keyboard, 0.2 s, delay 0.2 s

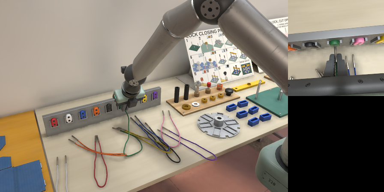R -81 540 858, -23 87 44, 89 0 46, 4. Camera 606, 0 49 87, 100 0 0

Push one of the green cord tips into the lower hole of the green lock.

> a3 w5 x4
